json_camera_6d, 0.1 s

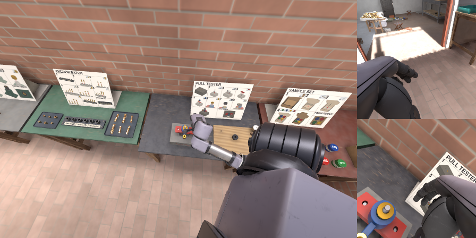R 94 42 824, -2 44 90, -2 -90 44, 73, tips 15 5 124, 25 92 125, 5 95 125, -15 93 122, -36 87 110. L -229 620 546, -49 25 83, 18 -91 38, 96, tips 15 12 123, 26 -105 124, 5 -106 125, -16 -106 122, -40 -102 103. Base. Head -59 63. Camera 1748, 0 -45 -89
{"right": {"position": [0.094, 0.042, 0.824], "rotation": [-1.000, 0.009, -0.025, -0.019, -0.898, 0.439], "gripper": 0.073, "thumb": [0.015, 0.005, 0.124], "index": [0.025, 0.092, 0.125], "middle": [0.005, 0.095, 0.125], "ring": [-0.015, 0.093, 0.122], "little": [-0.036, 0.087, 0.110]}, "left": {"position": [-0.229, 0.620, 0.546], "rotation": [-0.851, -0.338, -0.401, 0.183, -0.908, 0.378], "gripper": 0.096, "thumb": [0.015, 0.012, 0.123], "index": [0.026, -0.105, 0.124], "middle": [0.005, -0.106, 0.125], "ring": [-0.016, -0.106, 0.122], "little": [-0.040, -0.102, 0.103]}, "base": [0.000, 0.000, 0.000], "head": [-1.032, 1.102]}

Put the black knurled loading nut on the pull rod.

{"right": {"position": [0.156, 0.052, 0.837], "rotation": [-0.971, -0.232, 0.056, 0.237, -0.909, 0.344], "gripper": 0.066, "thumb": [0.015, 0.007, 0.124], "index": [0.024, 0.088, 0.126], "middle": [0.005, 0.088, 0.125], "ring": [-0.015, 0.090, 0.122], "little": [-0.037, 0.086, 0.110]}, "left": {"position": [-0.228, 0.620, 0.546], "rotation": [-0.851, -0.338, -0.401, 0.182, -0.908, 0.378], "gripper": 0.096, "thumb": [0.015, 0.012, 0.123], "index": [0.026, -0.105, 0.124], "middle": [0.005, -0.106, 0.125], "ring": [-0.016, -0.106, 0.122], "little": [-0.040, -0.102, 0.103]}, "base": [0.000, 0.000, 0.000], "head": [-1.030, 1.102]}
